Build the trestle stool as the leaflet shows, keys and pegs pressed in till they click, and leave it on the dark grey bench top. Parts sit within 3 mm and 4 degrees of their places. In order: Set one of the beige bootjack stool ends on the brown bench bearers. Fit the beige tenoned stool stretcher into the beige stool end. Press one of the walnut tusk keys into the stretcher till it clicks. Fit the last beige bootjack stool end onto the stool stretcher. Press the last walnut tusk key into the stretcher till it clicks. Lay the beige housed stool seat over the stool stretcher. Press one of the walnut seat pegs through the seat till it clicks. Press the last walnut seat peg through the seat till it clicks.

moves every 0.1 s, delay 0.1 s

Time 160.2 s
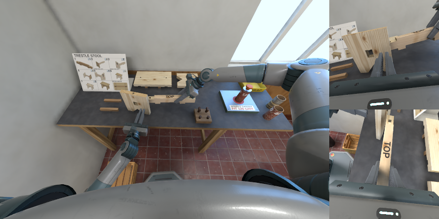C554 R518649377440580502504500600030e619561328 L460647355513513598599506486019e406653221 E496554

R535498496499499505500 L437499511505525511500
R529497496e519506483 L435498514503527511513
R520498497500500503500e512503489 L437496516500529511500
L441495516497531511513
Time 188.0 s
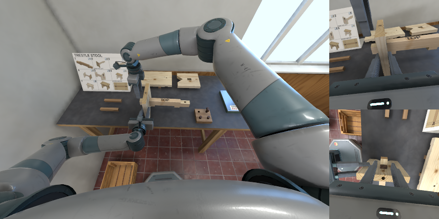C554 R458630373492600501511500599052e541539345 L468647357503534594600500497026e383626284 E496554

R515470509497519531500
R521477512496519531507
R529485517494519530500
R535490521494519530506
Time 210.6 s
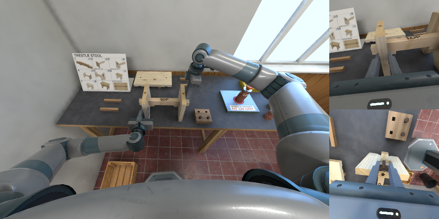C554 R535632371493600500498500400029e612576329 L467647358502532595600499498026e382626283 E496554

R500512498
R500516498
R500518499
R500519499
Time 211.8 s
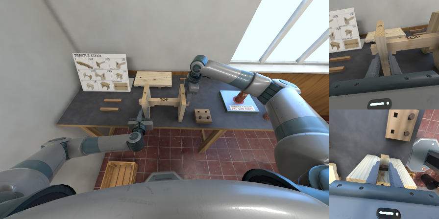C554 R534644372492600500498500400029e612582328 L467647358502532595600499498026e382626284 E496554

hold
hold
R501505498
R501501498
R501499498
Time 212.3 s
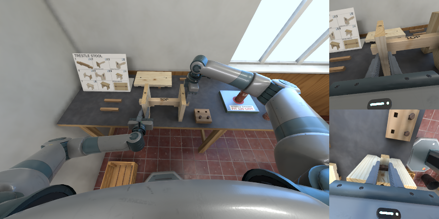C554 R534644372492600501498500400029e612582328 L467647358502532595600499498026e382626284 E496554

R501498498
hold
hold
hold
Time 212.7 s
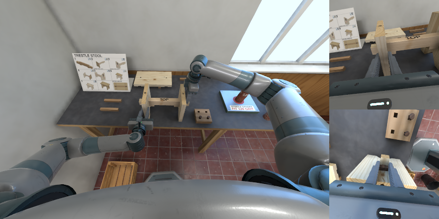C554 R534644371493600500498500400029e612582327 L467647357502532595600499498026e382626283 E496554

hold
hold
R500498499500500500517 L500499499500500500524
hold
hold
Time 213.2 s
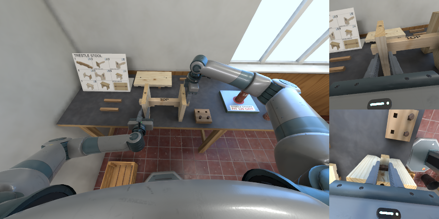C554 R535644371493600500498500400029e612582327 L467647357502532595600499498046e382626283 E496554

hold
R501495499 L499498494
R504486499 L499495485e498500499
R507480498 L499492476
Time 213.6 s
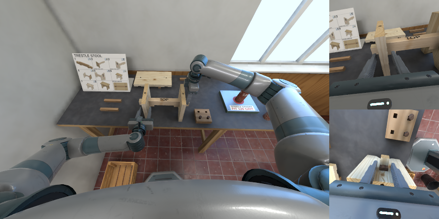C554 R535644371493600500498500400046e612582327 L467647357502532595600499498050e382626283 E496554

R509478497 L499490470
R516485493500500499497 L497489468
R526496487500500498500 L494489467501500498500
R538507479500500497500 L486490471502499495505e485499482
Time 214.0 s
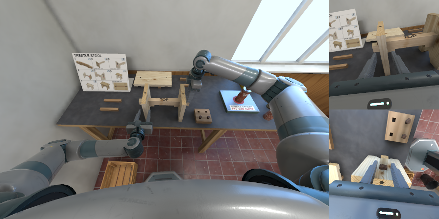C554 R537638371493600500498500400043e615579327 L467644349502532595600500498050e381628281 E496554

R550513473501500497500 L476493477503499493500e473492478
R557515469501500497497 L464496489504498490507e459480474
R562515467500500497500 L453499502504499486500e448468470
R561517468500500497500 L446499518504499482507e443456471
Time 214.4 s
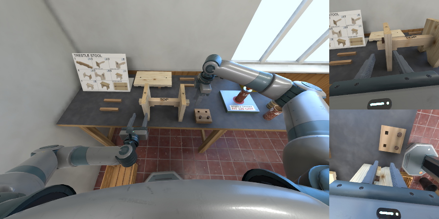C554 R551641364496600501498501400040e626579318 L460642342503530595600493499062e374626274 E496554

R555521471499501497500 L444498533503500478500e444449476
R545524476499501497500 L450496548501501474507
R533527482 L461494559499502471500
R521527488499500498500 L474493567497502469507
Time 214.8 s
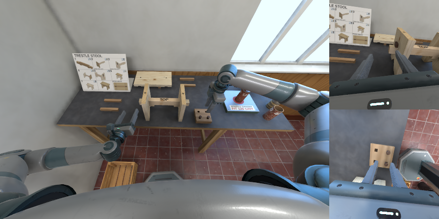C554 R570647355499600501497501400040e639578305 L444641351509525596596471498076e356612266 E496554

R511527493 L488492571496503467500e494480515
R505523497 L499494572494503467507
R501517499 L509495572493503467500
R500510499 L517498572492503467500
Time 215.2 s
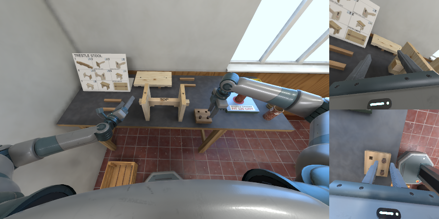C554 R575656352500600500497500400040e642580301 L438640373520523595580440498090e352604268 E496554

L523501571491503467500
L527505570491503467500e536520539
R500500499 L530510569490502467500
L532516567490502468500
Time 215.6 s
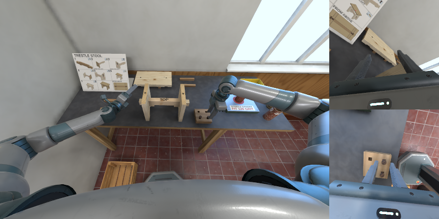C554 R575659352501600500497500400040e642581300 L443640396532522592553415502090e360608278 E496554

L532521564490502469500
L531526557490502472500
L527528549491501475500
L524528540492500480500
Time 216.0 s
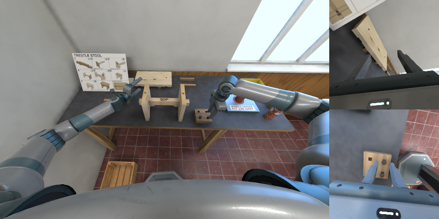C554 R575659352501600500497500400040e642581300 L453646417542519589521403511090e376617289 E496554

L520527531494500485500
L517525524496500491500
L513523520498500495500
L510519515
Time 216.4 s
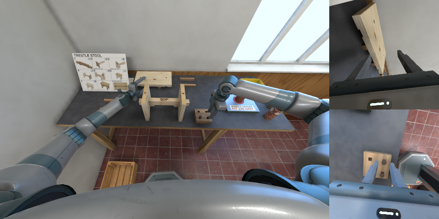C554 R575659352500600500497500400040e641581300 L459655429546517587502402518090e392624295 E496554

L507514510
L504508505
L501503502
hold
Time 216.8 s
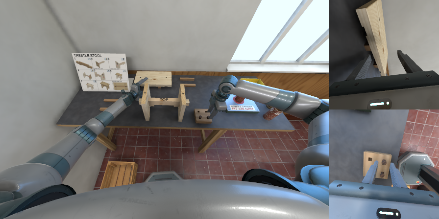C554 R575659352500600500497500400040e641581300 L462660434546517587500402519090e400627298 E496554

hold
hold
R499504499
R498509499 L501499501
R498514499 L504500510
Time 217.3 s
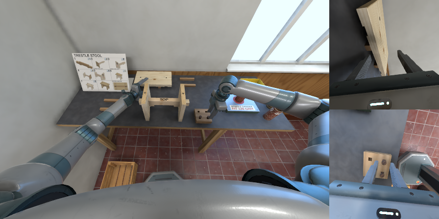C554 R575659352500600500497500400040e641581300 L462660434546517587500402519090e401627298 E496554

R498516499 L509501519
R499513499 L511502524
R500509499 L513502524
R500505499 L511502522
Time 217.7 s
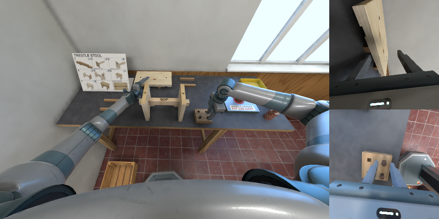C554 R575664352500600500497500400040e641583300 L464661439546517587500402519090e407626302 E496554

L511502519
L508501515
L506501510
hold
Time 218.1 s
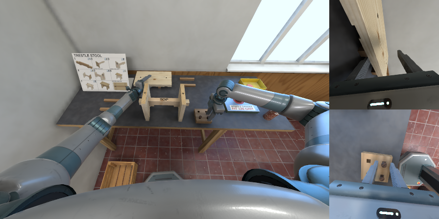C554 R575665352500600500497500400040e640584300 L468662446546517587500402519090e417623308 E496554

hold
hold
R499499499500500501460 L499499498500500500460
R499499499e499497502 L499498498500500500460
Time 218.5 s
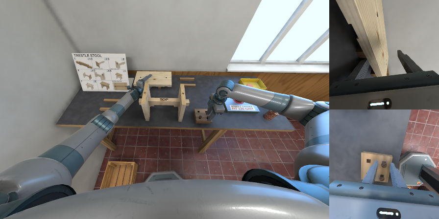C554 R575665352500600500497500400040e640584300 L469662447546517587500402519090e420622310 E496554

L499497499500500500460
L500496499500500500460
L499497499500500500466
L500500498
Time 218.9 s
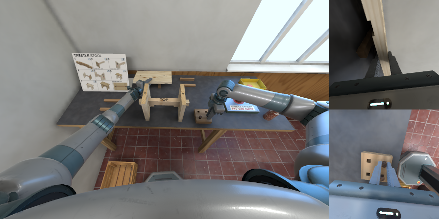C554 R575666352499600500497500400018e641583300 L469662447546517587500402519026e420622310 E496554

hold
hold
hold
hold
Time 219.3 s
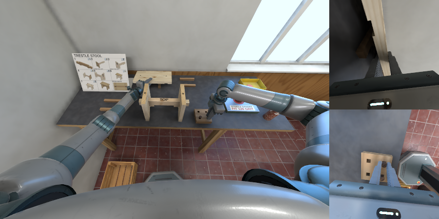C554 R575666352499600500497500400018e641583300 L469663447546515587500402517026e421623309 E496554

R499494498 L500495498
R499489498 L499491499
R499481499 L499485499
R499477499 L499481498
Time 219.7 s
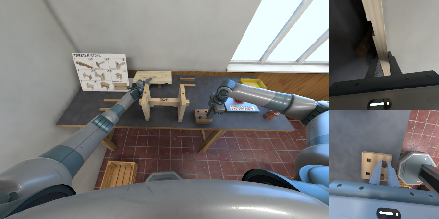C554 R575664351499600500497500400018e641583299 L469662447546517587500402519026e420622309 E496554

R499477499 L499478498
R499480498 L499477498
R499486498
L500486497
